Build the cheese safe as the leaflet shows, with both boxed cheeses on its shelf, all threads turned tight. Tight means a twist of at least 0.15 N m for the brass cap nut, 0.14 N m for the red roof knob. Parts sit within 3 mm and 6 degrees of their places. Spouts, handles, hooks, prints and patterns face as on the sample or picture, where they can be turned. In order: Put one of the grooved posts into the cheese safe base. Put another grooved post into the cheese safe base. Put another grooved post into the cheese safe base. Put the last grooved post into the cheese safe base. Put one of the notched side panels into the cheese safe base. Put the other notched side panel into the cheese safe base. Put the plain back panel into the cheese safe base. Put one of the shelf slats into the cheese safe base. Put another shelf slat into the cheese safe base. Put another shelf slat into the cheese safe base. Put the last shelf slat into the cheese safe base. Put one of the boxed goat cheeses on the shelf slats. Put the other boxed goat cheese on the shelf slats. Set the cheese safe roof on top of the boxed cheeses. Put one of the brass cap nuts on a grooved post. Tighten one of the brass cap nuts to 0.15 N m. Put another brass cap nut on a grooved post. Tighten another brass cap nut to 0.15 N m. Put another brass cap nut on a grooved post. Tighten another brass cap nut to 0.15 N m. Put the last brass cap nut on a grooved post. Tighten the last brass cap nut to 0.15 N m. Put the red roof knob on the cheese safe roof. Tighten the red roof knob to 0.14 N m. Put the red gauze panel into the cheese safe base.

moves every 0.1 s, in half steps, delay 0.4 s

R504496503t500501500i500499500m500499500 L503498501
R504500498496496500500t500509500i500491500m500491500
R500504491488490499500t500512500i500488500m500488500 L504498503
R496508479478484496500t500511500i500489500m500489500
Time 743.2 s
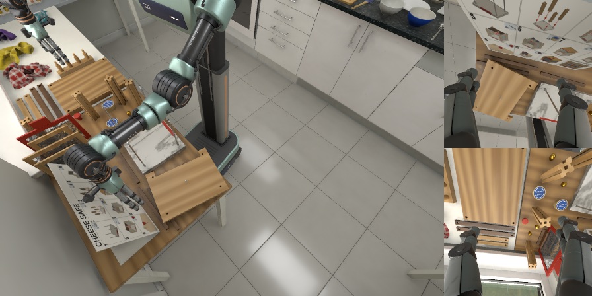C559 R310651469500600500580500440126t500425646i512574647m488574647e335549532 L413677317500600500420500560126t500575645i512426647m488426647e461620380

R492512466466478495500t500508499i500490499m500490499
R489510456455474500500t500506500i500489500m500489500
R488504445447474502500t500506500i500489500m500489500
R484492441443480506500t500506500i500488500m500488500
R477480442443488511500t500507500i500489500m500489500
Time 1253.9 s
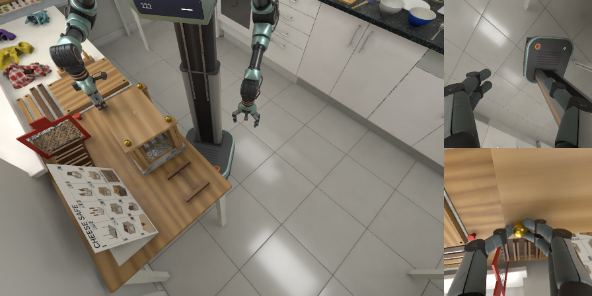C559 R367672414500600500550500413014t500485645i512516646m488516646e352620492 L528725428500600500402500519090t500554645i512447647m488447647e544620490

R502498499500612500500t500511495i500492497m500489496
R502498499500610500500t500513494i500491496m500488495
R500496500500612500500i500490497
R500496500500610500500t500512495i500492497m500489496
R500496500500612500500t500514494i500490497m500488496
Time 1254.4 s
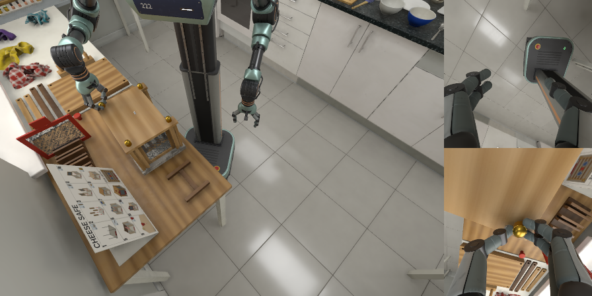C559 R368672414499600500450500413014t500485645i512516646m488516646e354622492 L528725428500600500402500519090t500554645i512447647m488447647e544620490

R500496500500608500500
R500496500500610500500t500515493m500487495
R500498500500612500500
R500498500500608500500t500514494m500488495
R500496500500600500500i500491497m500488496
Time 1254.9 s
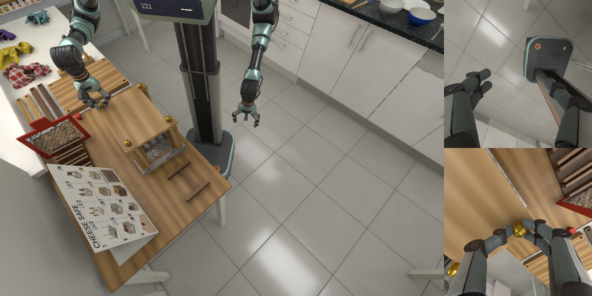C559 R368673413500600501400500500014t500485645i512515645m488515646e355623491 L528725428500600500402500519090t500554645i512447647m488447647e544620490

R500496500500566500500t500509497i500495498m500492497
R501496502500524500500t500508497
hold
Ri500496499m500493498
Rt500506498i500497499m500495499
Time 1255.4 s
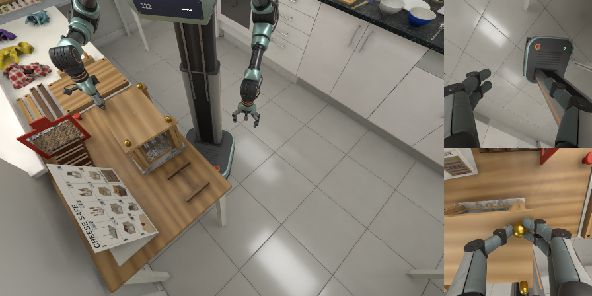C559 R368673413501600500446500584013t500485645i512515646m488515646e354623490 L528725428500600500402500519090t500554645i512447647m488447647e544620490

R503496501500492500500t500502499i500499499m500498499
R503496501500478500500t500499500i500501500m500501500
R503496501500444500500t500498500i500502500m500502500
R503498501500410500500t500497500i500503500m500503500
R502498504500394500500t500496500i500504500m500504500
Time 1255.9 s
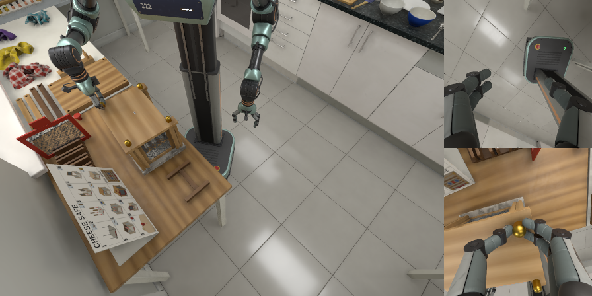C559 R368672413501600500455500589015t500484645i512515646m488516647e354623490 L528725428500600500402500519090t500554645i512447647m488447647e544620490

R502498504500392500500t500495500i500505500m500506500
R501500502500390500500t500496500
R501500502500388500500t500497500
R499500503500390500500
R499498503500390500500i500501500
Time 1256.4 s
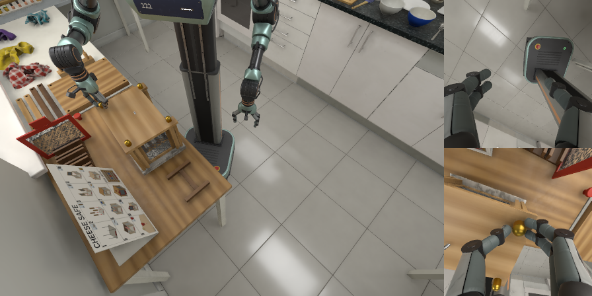C559 R368672413500600501408500540023t500479645i512519646m488519647e355623490 L528725428500600500402500519090t500554645i512447647m488447647e544620490

R499498503500390500500
R501498502500390500500
R501500502500392500500
R498500501500392500500
R498498501500390500500
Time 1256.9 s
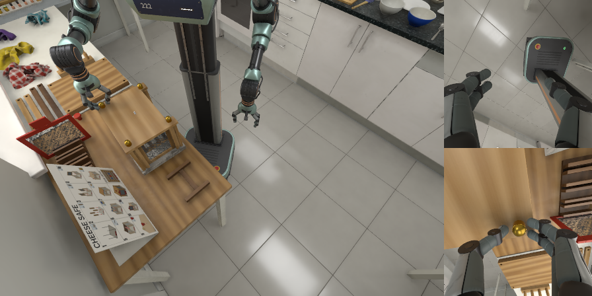C559 R368672414499600501419500441030t500476645i512523646m488523647e354623491 L528725428500600500402500519090t500554645i512447647m488447647e544620490

R498498501500392500500
R497498499500392500500
R499498498500390500500
R499500498500392500500
R499500498500390500500
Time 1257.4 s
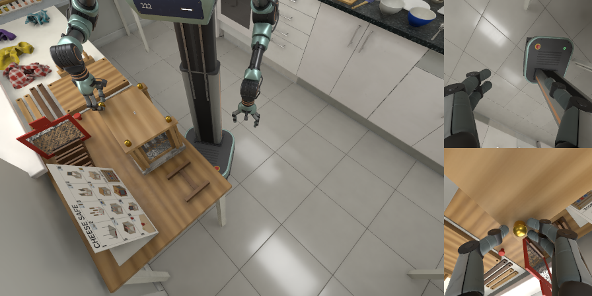C559 R368672414499600500509500400031t500476645i512523646m488523647e353621492 L528725428500600500402500519090t500554645i512447647m488447647e544620490

R499498498500392500500
R499498498500390500500
R501500497500392500500
R501500497500390500500
R502498499500388500500
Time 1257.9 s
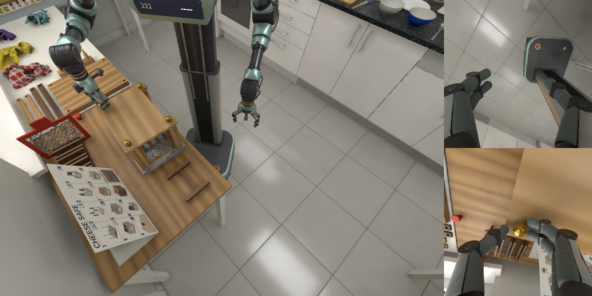C559 R367672414500600499590500457031t500476645i512523646m488523647e352620492 L528725428500600500402500519090t500554645i512447647m488447647e544620490

R502498499500390500500
R504498498500392500500
R504498498500390500500
R504498498498392501500
R502500499498400501500
